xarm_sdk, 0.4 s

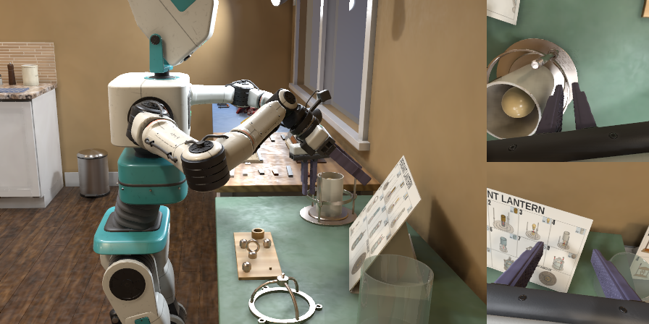R 566 -305 312, 76 -5 -64, -7 -100 0, 85. L 545 181 101, 2 0 -100, -98 -18 -2, 16. Base. Camera 182 -1510 682, 8 96 -27, 100 -8 1
right.set_servo_cartesian([565.5, -305.2, 311.7, 180.0, -49.9, -3.8])
right.set_gripper_position(564)
left.set_servo_cartesian([544.5, 181.5, 100.8, -178.8, 0.0, -79.4])
left.set_gripper_position(105)
base.move(0.0, 0.0, 0.0)

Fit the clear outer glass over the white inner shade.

right.set_servo_cartesian([581.9, -375.3, 258.5, 180.1, -49.0, -2.6])
right.set_gripper_position(188)
left.set_servo_cartesian([548.1, 198.0, 186.7, -172.3, -2.4, -67.1])
base.move(-0.1, 0.0, 0.0)
